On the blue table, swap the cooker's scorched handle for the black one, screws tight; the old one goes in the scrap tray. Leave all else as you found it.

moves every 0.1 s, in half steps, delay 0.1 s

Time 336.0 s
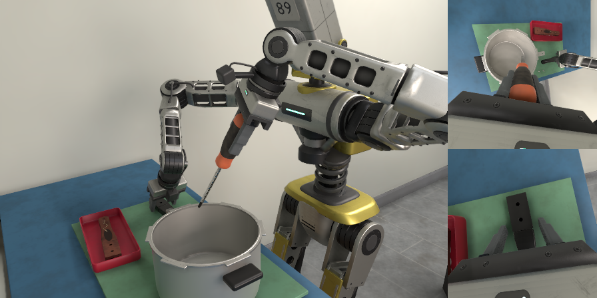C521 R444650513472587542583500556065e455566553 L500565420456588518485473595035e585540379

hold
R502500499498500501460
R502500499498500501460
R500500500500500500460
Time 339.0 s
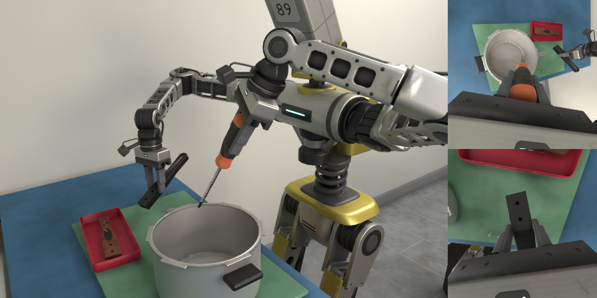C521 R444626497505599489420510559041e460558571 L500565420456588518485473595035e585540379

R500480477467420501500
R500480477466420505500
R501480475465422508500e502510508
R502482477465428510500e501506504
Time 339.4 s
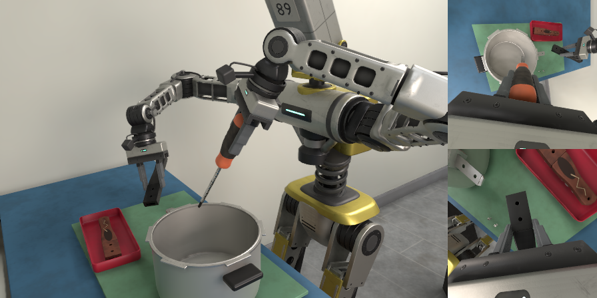C521 R444622492516595473401517500041e461562573 L500565420456588518485473595035e585540379

R504488476467438509500
R508498475474452510500
R509506474481466507500
R512516476488480503500
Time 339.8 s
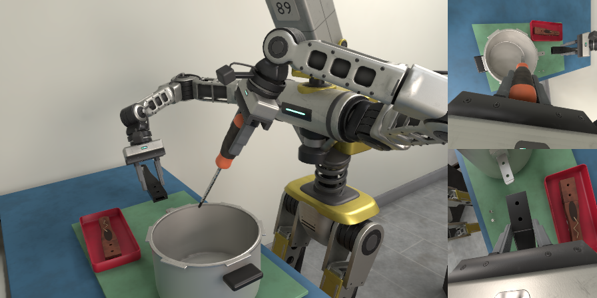C521 R445620486525588461411505454041e461564573 L500565420456588518485473595035e585540379

R514522477494492502500
R514522482
R511516487
R506510492
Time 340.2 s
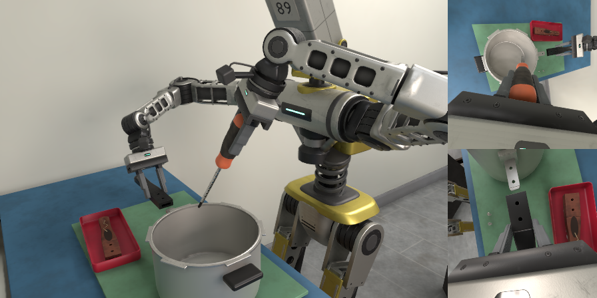C521 R447624481527587458416500446041e460567570 L500565420456588518485473595035e585540379

hold
R500500500
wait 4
R501500498
R503500495501498502500
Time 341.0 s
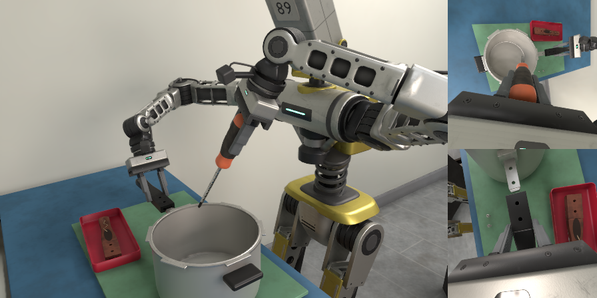C521 R448625480527587458416500446041e460567570 L500565420456588518485473595035e585540379

R506500490
R509498487
R510498485
R509498487
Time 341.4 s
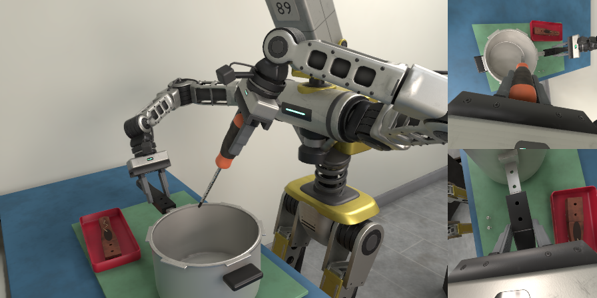C521 R449625478527587459416500445041e459567568 L500565420456588518485473595035e585540379

R506500492
hold
hold
hold
R504500493502500499500
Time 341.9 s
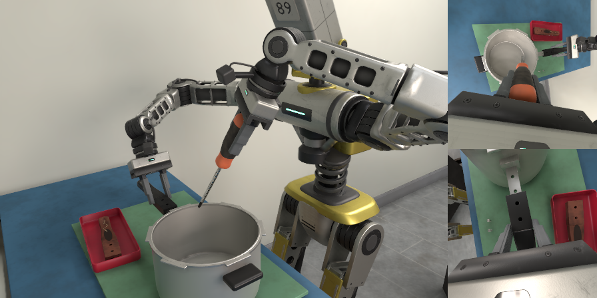C521 R450625476527587458416500445041e459567567 L500565420456588518485473595035e585540379

R510500485
R516500475
R520500469
R524500466
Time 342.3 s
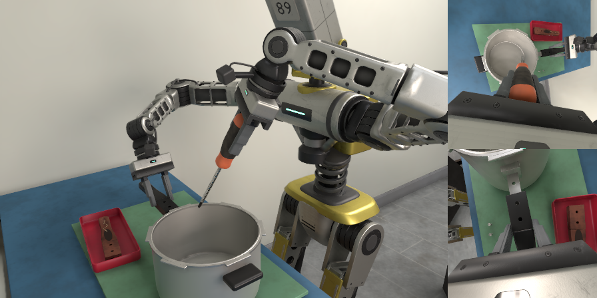C521 R453625472527587459416500445041e458567564 L500565420456588518485473595035e585540379

R522500467
R520500469
R518500474
R514500482
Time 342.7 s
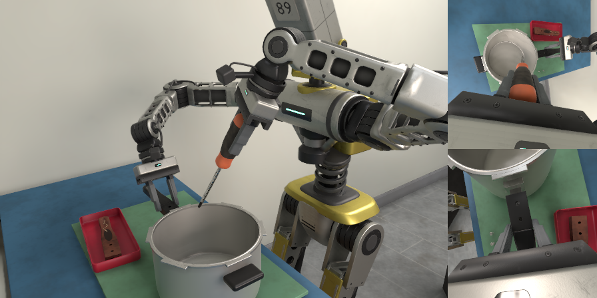C521 R457625466527587459416500445041e456567559 L500565420456588518485473595035e585540379

R507500490
hold
hold
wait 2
R500500500500500500518
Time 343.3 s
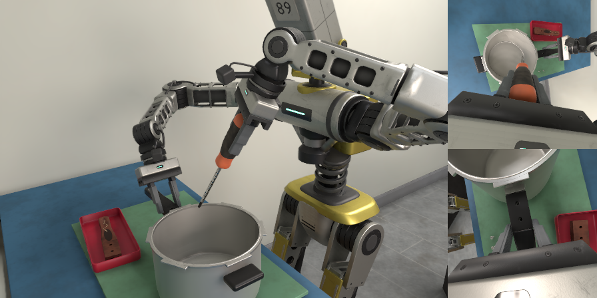C521 R459625464527587459416500445041e456567557 L500565420456588518485473595035e585540379

hold
hold
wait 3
R500496500
R500490500
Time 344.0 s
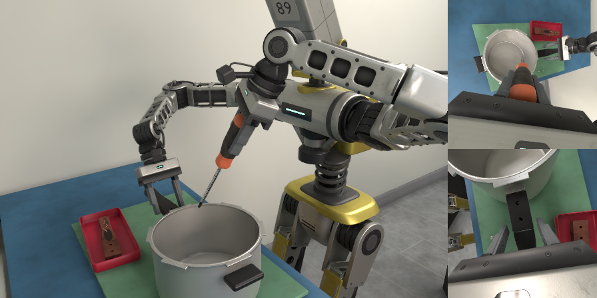C521 R459625464527587459416500445059e456567557 L500565420456588518485473595035e585540379

R500480500e498486501
R500474500e500480500 Le502498499
R507470502503500503500
R516470504508500506467
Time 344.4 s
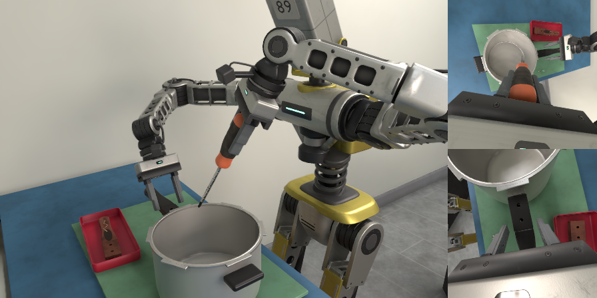C521 R459621464527587459416500445059e456565557 L500565420456588518485473595035e586539379

R533474507515500510500
R550486515520500513500
R562506528523500514500
R565530540520500513500
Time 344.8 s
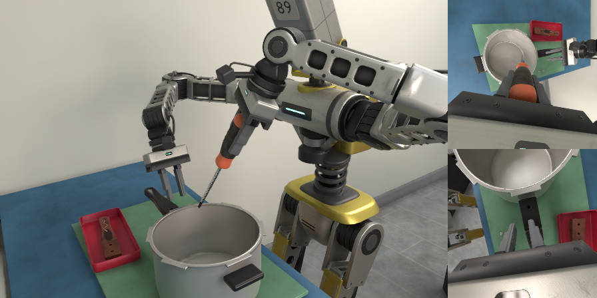C521 R465616465521592468416500446026e456559555 L500565420456588518485473595035e586539379

R558558552513500509500
R550576559507500504500
R539584558
R530580548e504532528
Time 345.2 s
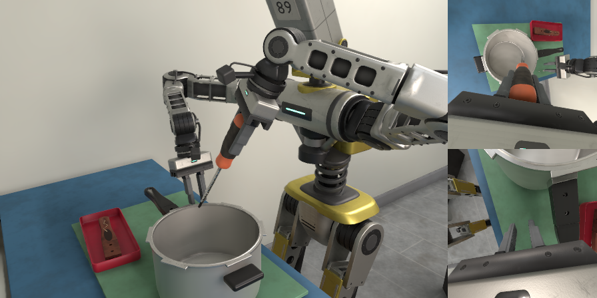C521 R478627476514596478416500446026e456560557 L500565420456588518485473595035e586539379

R519566532e502524516
R511546518
R504526507
R501512502
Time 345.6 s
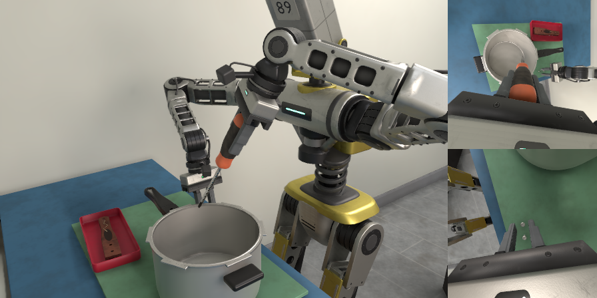C521 R483641483514596478416500446026e457565561 L500565420456588518485473595035e586539379

hold
hold
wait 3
R500506500
R500512500
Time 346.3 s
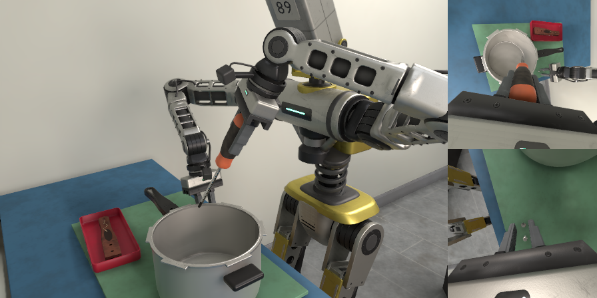C521 R483643483514597478416500446026e457566561 L500565420456588518485473595035e586539379

R500518500
R499522498
R500520500
R500514500
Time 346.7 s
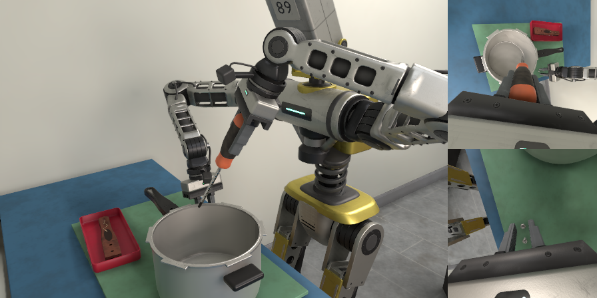C521 R483646483514597478416500446026e457568560 L500565420456588518485473595035e586539379

R500506500
hold
hold
R500500500500500500482
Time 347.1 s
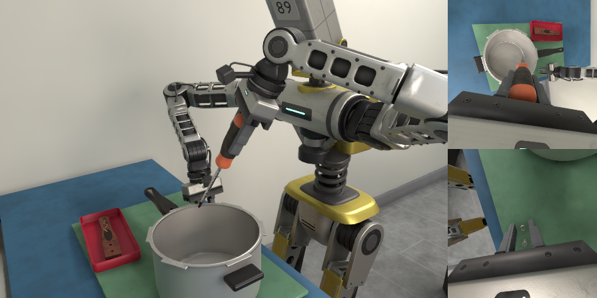C521 R483648483514597478416500446026e457569560 L500565420456588518485473595035e586539379

hold
hold
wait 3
R500486500
R499468498
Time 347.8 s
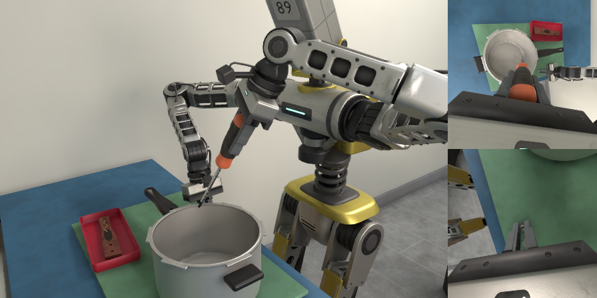C521 R483648483514597478416500446010e457569560 L500565420456588518485473595035e586539379

R493444490
R486428479
R477412463e498452478
R469404449
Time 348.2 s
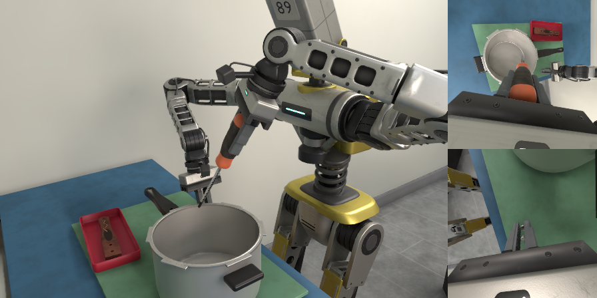C521 R481637481514597478416500446010e457564560 L500565420456588518485473595035e586539379

R462412438
R457428435
R452452434
R452472439
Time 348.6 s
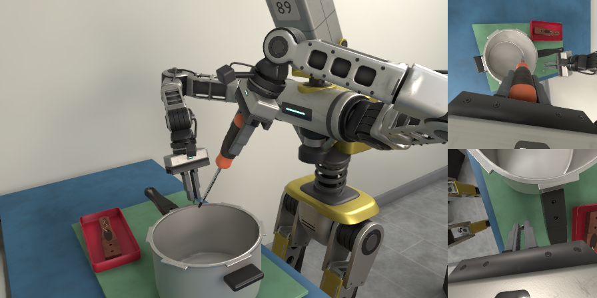C521 R473619469514597478416500446010e456556551 L500565420456588518485473595035e586539379

R457492450
R465502464
R478506479
R489502491
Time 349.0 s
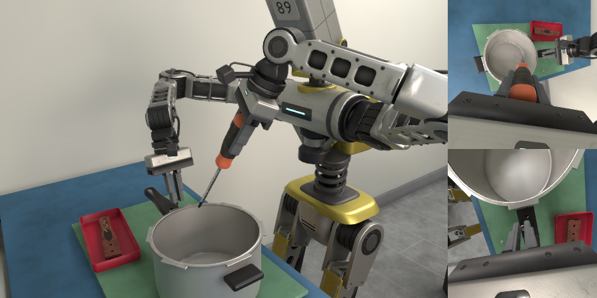C521 R464616458515597479416501445010e456556541 L500565420456588518485473595035e586539379

hold
hold
hold
hold
hold
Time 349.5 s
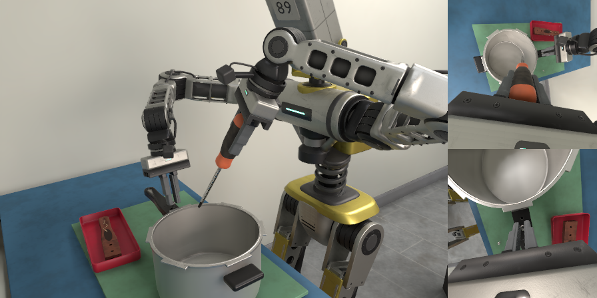C521 R463616457514597478416500446010e456556540 L500565420456588518485473595035e586539379

R503502495
R507504490
R510506485
R510506485
R507508490
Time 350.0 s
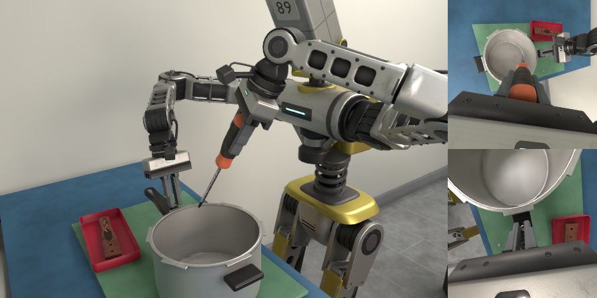C521 R464617455514597478416500446010e456556538 L500565420456588518485473595035e586539379

R503510497
R500512500
R500510500
hold
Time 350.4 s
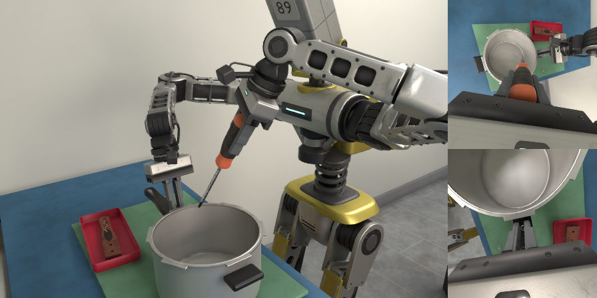C521 R465619453514597478416500446010e456557537 L500565420456588518485473595035e586539379

hold
hold
R498504501
R498510501
hold
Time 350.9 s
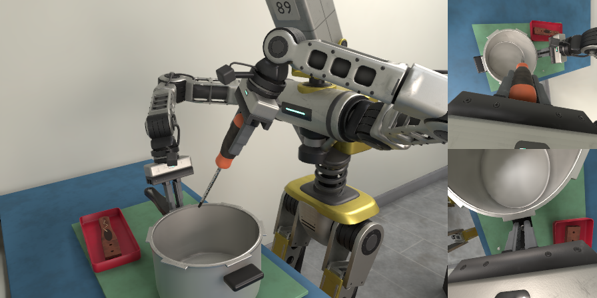C521 R465620453514597478416500446010e456558537 L500565420456588518485473595035e586539379

R500502500
hold
hold
R500500500500500500516
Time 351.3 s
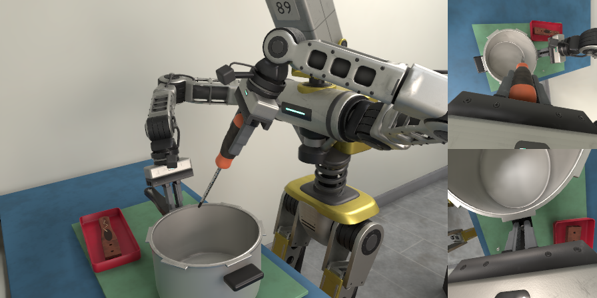C521 R465621453514597478416500446010e456558537 L500565420456588518485473595035e586539379

hold
hold
hold
R501496502
R501490502
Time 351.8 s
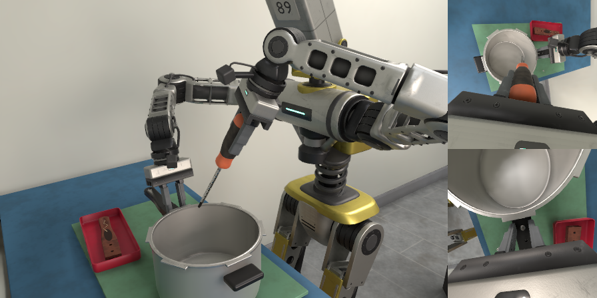C521 R465621453514597478416500446026e456558537 L500565420456588518485473595035e586539379

R503484510
R505478524e501480525
R509478547
R514484571
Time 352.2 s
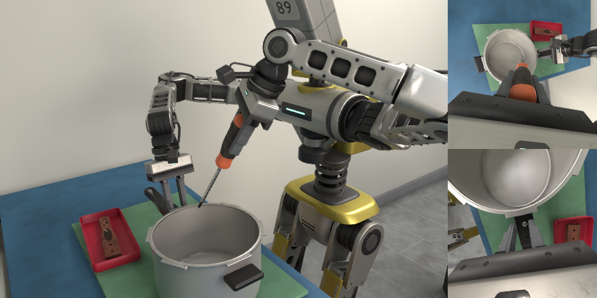C521 R465618456514597478416500446026e456556539 L500565420456588518485473595035e586539379

R520502586
R526526592
R531552589
R535572581
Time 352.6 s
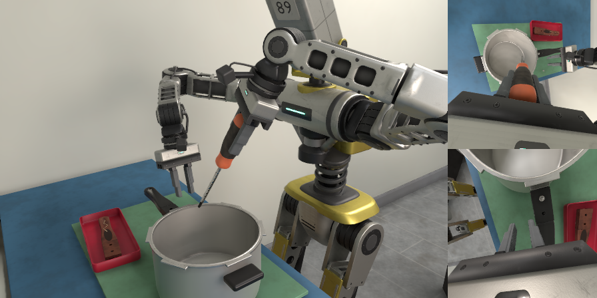C521 R470618473514597478416500446026e457556556 L500565420456588518486473595035e586539379

R534582569
R530580554
R523570537e507522523
R515554523
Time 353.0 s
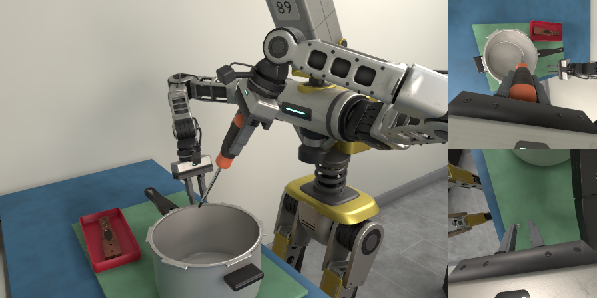C521 R477635488514597478416500446026e459564569 L500565420456588518485473595035e586539379

R505534511501500502500
R502516506
R501506502
hold
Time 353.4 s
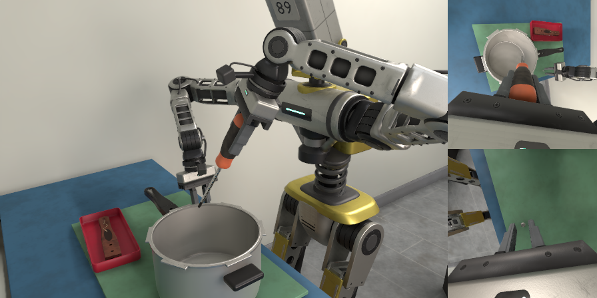C521 R479643491513597478416499446026e460566570 L500565420456588518485473595035e586539379

hold
hold
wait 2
R500506500
R502512499
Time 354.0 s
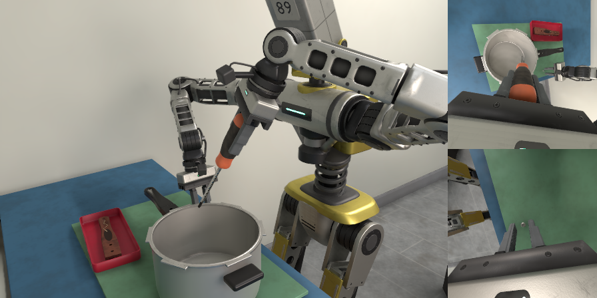C521 R479643491513597478416499446026e460566570 L500565420456588518485473595035e586539379

R502518499
R500522500
R500520500
R500514500
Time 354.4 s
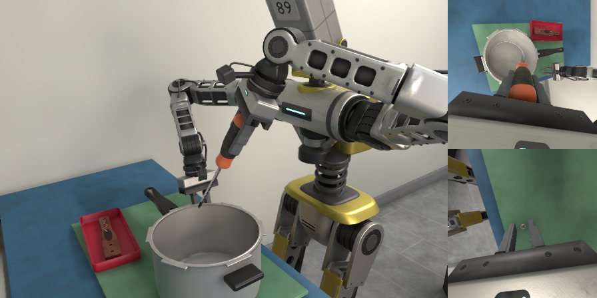C521 R479647491514597478416500446026e460568569 L500565420456588518485473595035e586539379

hold
hold
R500500500500500500482
hold
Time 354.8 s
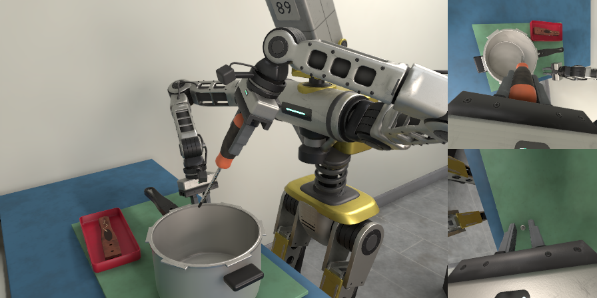C521 R479648491514597478416500446026e459569569 L500565420456588518485473595035e586539379

hold
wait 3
R499486498
R499468496
R492444488
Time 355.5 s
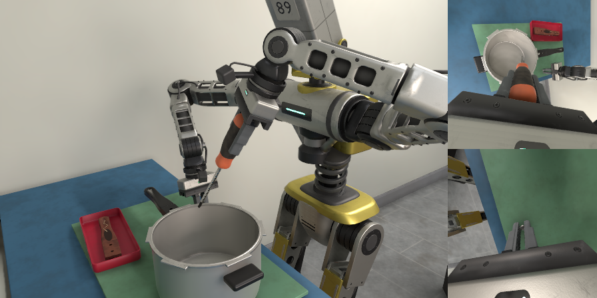C521 R479647491514597478416500446010e459568569 L500565420456588518485473595035e586539379

R485426477
R477412461
R470406446e491452459
R463414436
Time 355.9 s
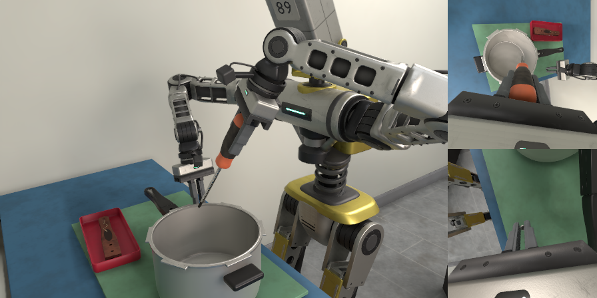C521 R476633486513597478416499446010e459562568 L500565420456588518485473595035e586539379

R456428431
R452452432
R451472435
R458492447
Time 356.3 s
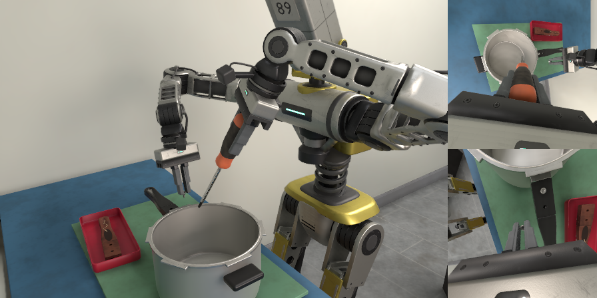C521 R467617472514597478416500446010e457555555 L500565420456588518485473595035e585539379

R466502462
R479504477
R491502490
R497502497
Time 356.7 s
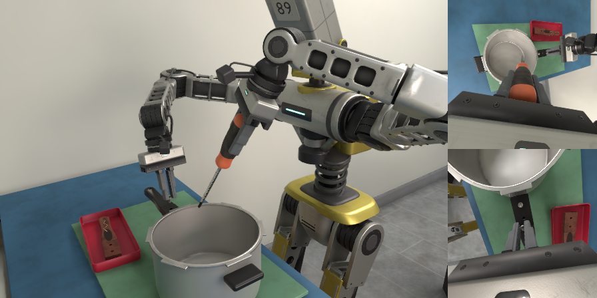C521 R459616463514597479416500446010e456556547 L500565420456588518485473595035e585539379

hold
hold
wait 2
R503500497
R506502492
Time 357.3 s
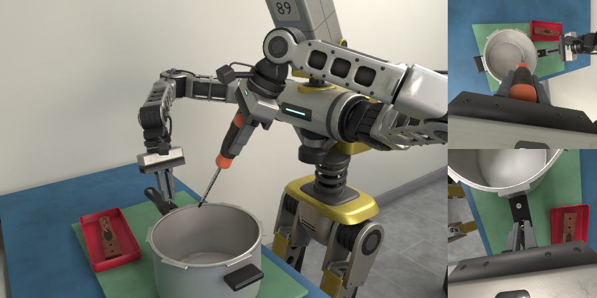C521 R459616463514597478416500446010e456556546 L500565420456588518485473595035e586539379

R507504488
R506506486
R506510490
R501510498
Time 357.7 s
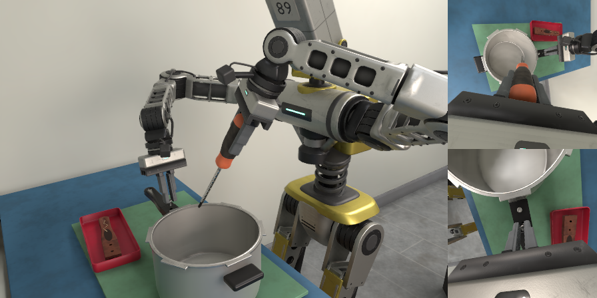C521 R460617460514597478416500446010e456556544 L500565420456588518485473595035e586539379

R500510500
R500508500
R500506500
hold
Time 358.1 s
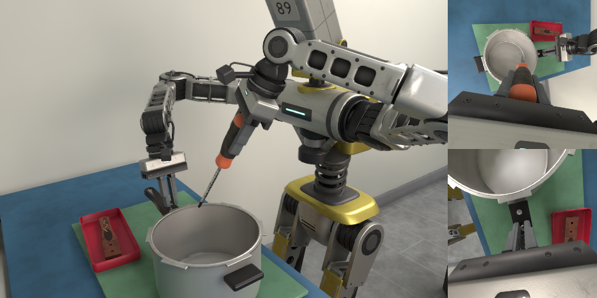C521 R460619460513597478416499446010e455557543 L500565420456588518485473595035e586539379

hold
hold
R500504500
R500508500
R500508500
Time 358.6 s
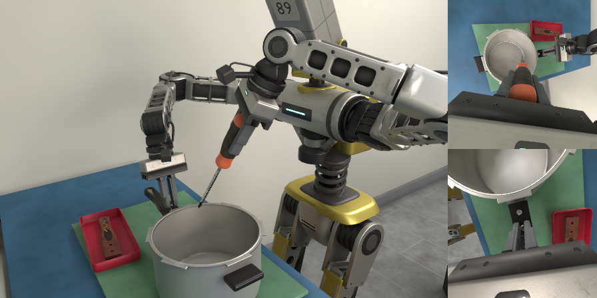C521 R460620460514597478416499446010e455557543 L500565420456588518485473595035e586539379

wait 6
R499498498
hold
hold
hold
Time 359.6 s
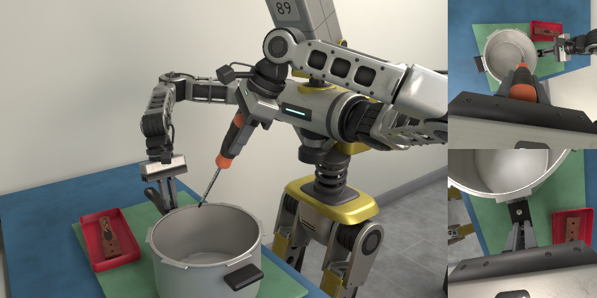C521 R460621460513597478416500446010e455558543 L500565420456588518485473595035e586539379

R502498499499500498516
hold
R500498500500500500500
hold
R500498500
R500492500
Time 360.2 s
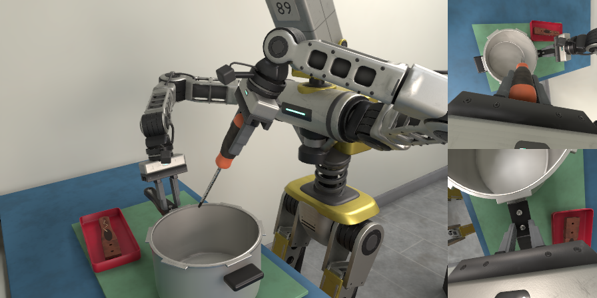C521 R460621460514597478416500446026e455558543 L500565420456588518485473595035e586539379

R501484502498500499500
R498478507492500494500
R493476512482500488539
R488480516474500482500e503514562 L497498505
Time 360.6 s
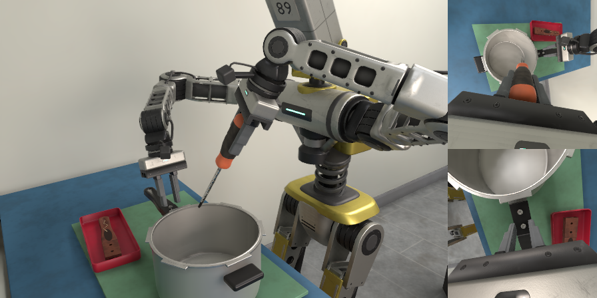C521 R460617460516596476416500446026e455557545 L500565420456588518485473595035e586539379

R487488520466500476500 L489498513499500496500
R486496523461500473500 L480498524498500492500
R484502525462500475500 L466498541494498487500
R485500521467500480500 L452496557493498483500
